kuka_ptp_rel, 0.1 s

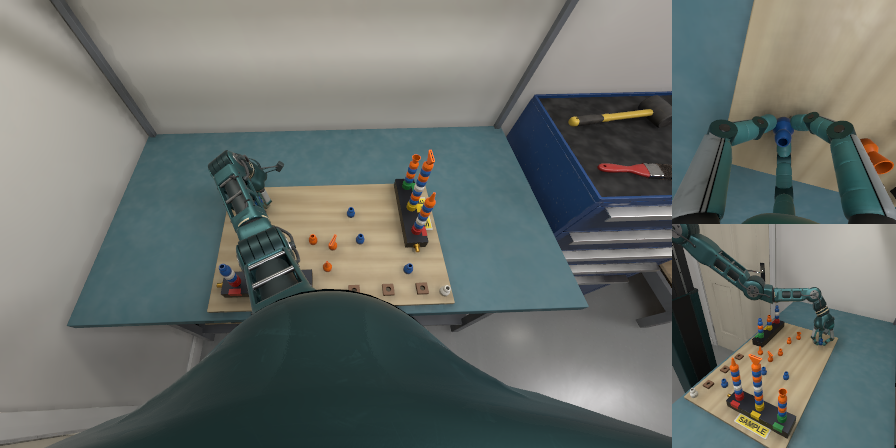R joints -25 43 49 -25 -60 -140, 623 210 26, 0 0 -100, -99 15 0, 20, tips 0 -19 151, 15 9 151, -16 9 151. Torso joints 720. Base. Camera 96 -4 750, 51 -3 -86, -5 -100 0

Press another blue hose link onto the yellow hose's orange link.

PTP_REL {A1 0.00, A2 -0.12, A3 0.29, A4 0.03, A5 -0.13, A6 -0.07}
GRIP(18.7)
SET_thumb({thumb_x 0.0, thumb_y 3.9, thumb_z -3.0})
SET_index({index_x -4.0, index_y -2.1, index_z -4.8})
SET_middle({middle_x 3.5, middle_y -2.1, middle_z -4.8})
